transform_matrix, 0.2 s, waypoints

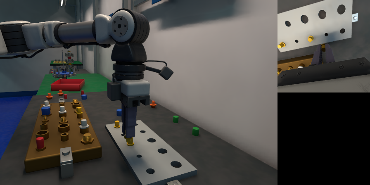R 776 -103 76, 0 -1 -100, -3 -100 1, 12. Base. Camera 623 -459 256, 43 87 -23, 90 -44 3
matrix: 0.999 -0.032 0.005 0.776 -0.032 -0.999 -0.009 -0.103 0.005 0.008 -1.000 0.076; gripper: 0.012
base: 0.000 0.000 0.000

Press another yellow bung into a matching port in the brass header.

matrix: 0.999 -0.033 0.000 0.740 -0.033 -0.999 -0.008 -0.077 0.000 0.008 -1.000 0.092; gripper: 0.000
